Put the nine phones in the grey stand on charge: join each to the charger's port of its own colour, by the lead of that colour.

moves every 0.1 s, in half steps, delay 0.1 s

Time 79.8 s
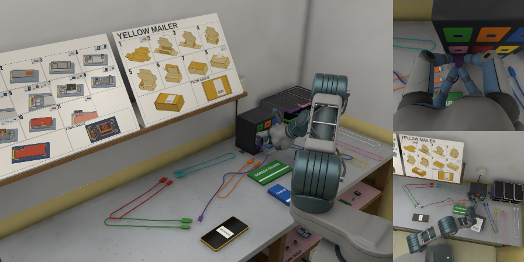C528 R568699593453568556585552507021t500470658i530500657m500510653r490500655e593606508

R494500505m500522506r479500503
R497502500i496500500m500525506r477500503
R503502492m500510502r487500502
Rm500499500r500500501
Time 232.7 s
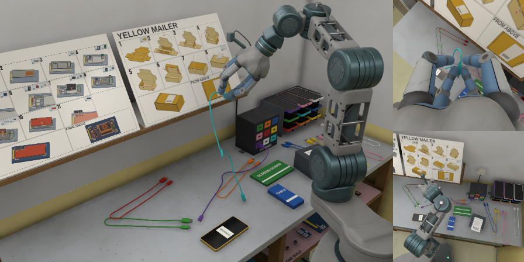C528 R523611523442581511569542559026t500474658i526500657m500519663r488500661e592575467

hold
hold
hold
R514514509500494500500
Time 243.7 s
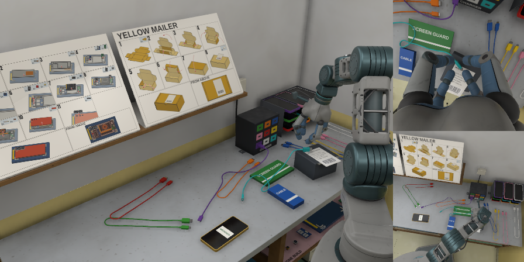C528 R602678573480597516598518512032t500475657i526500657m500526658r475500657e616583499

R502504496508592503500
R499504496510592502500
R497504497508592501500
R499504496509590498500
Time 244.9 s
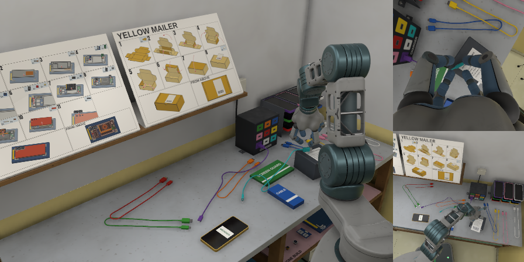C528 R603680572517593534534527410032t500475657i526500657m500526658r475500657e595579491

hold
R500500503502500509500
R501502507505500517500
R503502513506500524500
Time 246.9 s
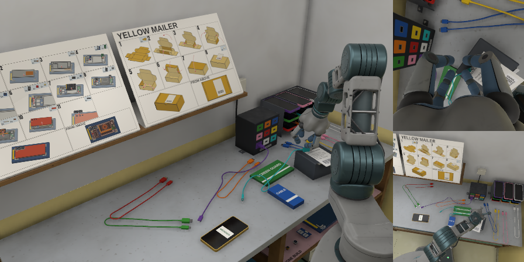C528 R602684577488591540524542412031t500475657i526500657m500524657r475500657e608580494

R508502501500492500500m500504502
R517502501500484500500
R524502500500480500500m500505502
R523502501500480500500
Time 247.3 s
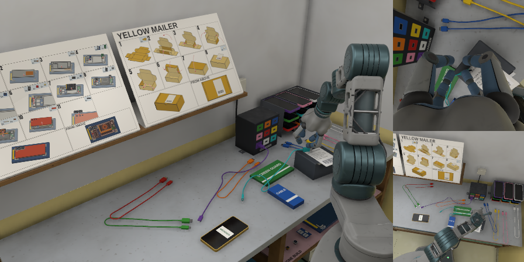C528 R604684577485591539530542414030t500475657i526500657m500524657r475500657e610581495

R516500497500486500500m500506502
R509500489
R502502485m500507502
R501504483
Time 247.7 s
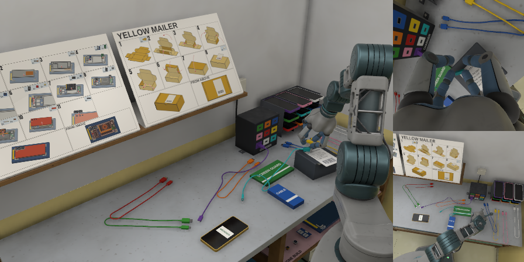C528 R607684575482591538537542417031t500475657i526500657m500524657r475500657e614581495

R501506483m500507503
R502508485
R501508489m500500501
R501508489m500496499
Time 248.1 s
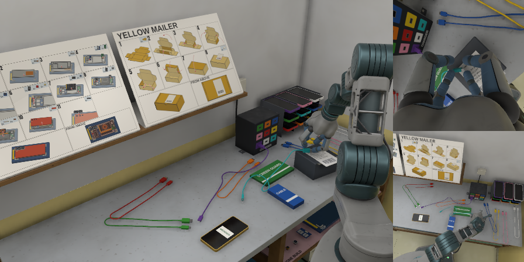C528 R608685572482591538537542417037t500475657i526500657m500531659r475500657e614580493

R501506486m500495498
R500502484
R501494483
R501486483
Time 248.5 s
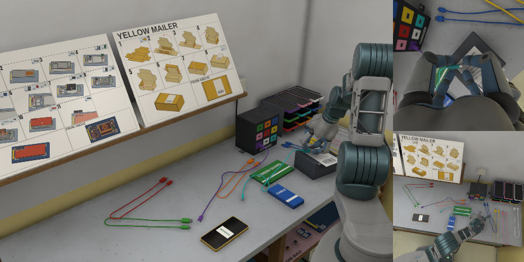C528 R608686569482591538537542417033t500475657i526500657m500526658r475500657e614579491

R501476483
R499470487500500494500
R499478490500500484500
R496490496497500476500e473496484
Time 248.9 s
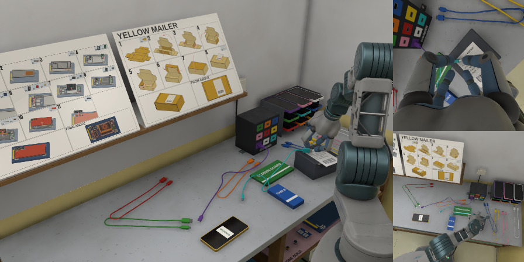C528 R608681566485591538538541417032t500475657i526500657m500526658r475500657e612577486

R495498497496500471500
R497498497498500470500
R496498496497500473500
R496498498497502479500
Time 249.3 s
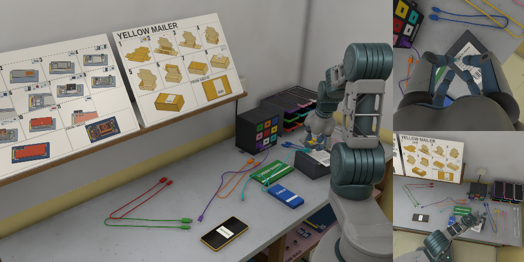C528 R608680565503593536546531417032t500475657i526500657m500526658r475500657e606577483

R499498499498502486500
R499498499
R499498499500500497500
hold
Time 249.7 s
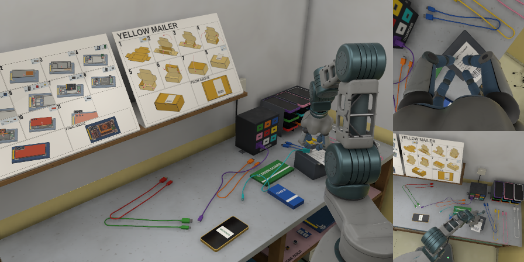C528 R608680565511593535547526416032t500475657i526500657m500526658r475500657e601577483

hold
hold
hold
R494502505501506499500t500494500i506500500m500505500r494500500
R487502512504514499500
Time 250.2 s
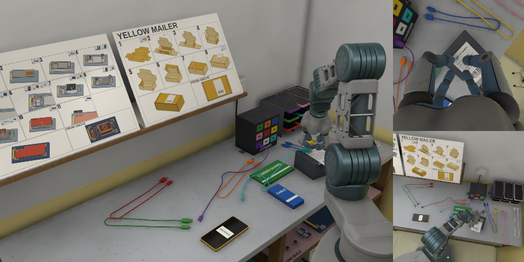C528 R607680565512593535547526416032t500475657i526500657m500526658r475500657e601577483

R479500519507522496500m500505500
R476500521509528495500
R475500523509528495500
R476502521507526496500
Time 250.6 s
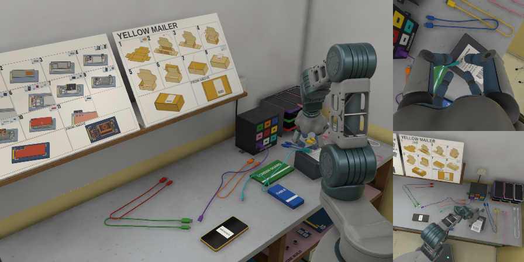C528 R604680568519591537535529411043t500469658i531500657m500531658r469500657e595578487

R482502516506520498500
R487500512506514498500
R493498507503510497500
R494500502
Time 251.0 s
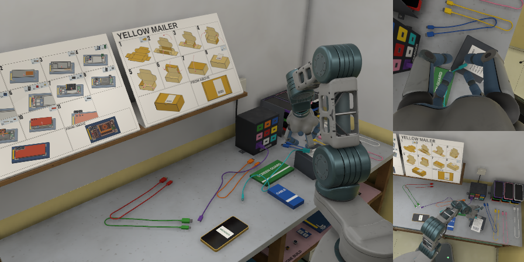C528 R600680572527589538522533408044t500469658i531500657m500531658r469500657e589580491

R499500501500502500500
hold
hold
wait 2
R508512509500498500500t500492500i508500500m500508500r491500500
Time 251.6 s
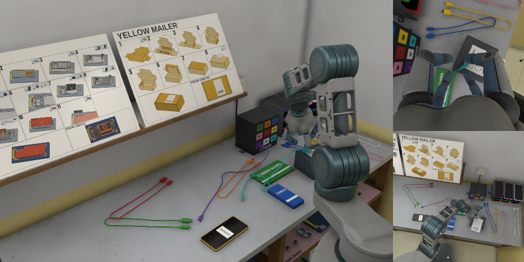C528 R599680572528588537520533408044t500469658i531500657m500531658r469500657e588580491

R514522519500496500500
R513518515t500493500
Rr497500500
hold
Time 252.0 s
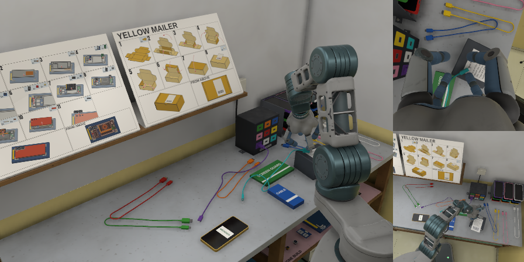C528 R602683575527589538521533408058t500461658i538500657m500538658r461500657e589581495

R500502500i501500500m500501500
R500510503
R501518501
R501518501
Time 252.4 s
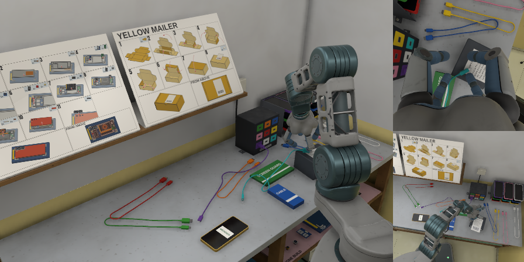C528 R602684575527589538521533408060t500460658i540500657m500540658r460500657e589582495

R500514500
R500508500
hold
hold
